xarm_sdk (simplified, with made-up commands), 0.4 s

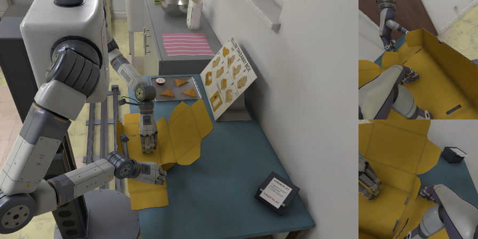R 248 -140 854, -5 40 -92, 100 0 -6, 96, tips 15 -12 123, 21 106 124, 4 106 125, -13 107 122, -28 101 104. L 253 60 816, 1 -1 -100, -1 100 -1, 85, tips 16 4 124, 21 -95 125, 4 -96 125, -13 -97 121, -27 -96 107. Base. Camera 196 -827 1761, 17 73 -67, 99 -15 8
right.set_servo_cartesian([248.0, -140.3, 853.8, -176.5, -23.3, 88.5])
right.set_gripper_position(850)
right.move_thumb(14.7, -11.7, 123.1)
right.move_index(20.9, 105.6, 124.0)
right.move_middle(4.0, 106.1, 125.3)
right.move_ring(-12.6, 106.8, 121.8)
right.move_little(-27.6, 100.5, 104.3)
left.set_servo_cartesian([253.2, 60.2, 816.0, -179.2, 0.4, -179.3])
left.set_gripper_position(755)
left.move_thumb(15.7, 4.5, 124.1)
left.move_index(20.9, -95.1, 125.5)
left.move_middle(3.9, -96.4, 124.5)
left.move_ring(-12.6, -97.3, 121.4)
left.move_little(-27.4, -95.8, 106.7)
base.move(0.0, 0.0, 0.0)

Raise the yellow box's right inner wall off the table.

right.set_servo_cartesian([249.0, -151.6, 854.9, -172.4, -30.4, 98.5])
right.move_thumb(14.8, -12.0, 123.0)
right.move_index(20.8, 105.3, 124.1)
right.move_middle(4.0, 106.2, 125.2)
right.move_ring(-12.5, 106.1, 121.7)
right.move_little(-28.4, 104.0, 102.1)
left.set_servo_cartesian([251.8, 63.5, 806.5, -179.2, 0.1, -179.5])
left.set_gripper_position(723)
left.move_thumb(15.0, 1.5, 124.5)
left.move_index(20.8, -95.2, 125.8)
left.move_middle(4.5, -95.7, 125.3)
left.move_ring(-12.6, -97.2, 121.4)
left.move_little(-28.2, -97.6, 105.7)
base.move(0.0, -0.2, 0.0)
